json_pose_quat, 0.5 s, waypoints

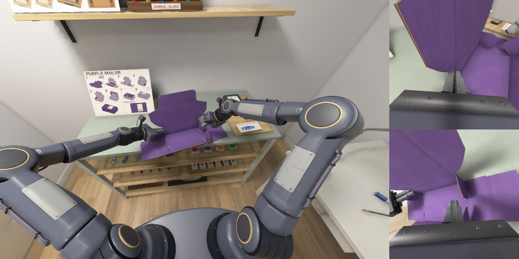R 566 -130 940, 38 47 -80, 15 -88 -44, 0. L 595 121 896, 56 -65 -51, -77 -64 -1, 5. Base. Camera 51 -10 1471, 67 -8 -74, -12 -99 0
{"right": {"position": [0.566, -0.130, 0.940], "rotation": [0.240, -0.949, -0.027, -0.204], "gripper": 0.000}, "left": {"position": [0.595, 0.121, 0.896], "rotation": [0.203, 0.787, -0.372, 0.449], "gripper": 0.005}, "base": [0.000, 0.000, 0.000]}

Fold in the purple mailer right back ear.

{"right": {"position": [0.554, -0.139, 0.909], "rotation": [0.038, -0.944, -0.096, -0.313], "gripper": 0.046}, "left": {"position": [0.593, 0.121, 0.887], "rotation": [0.200, 0.792, -0.372, 0.441], "gripper": 0.000}}
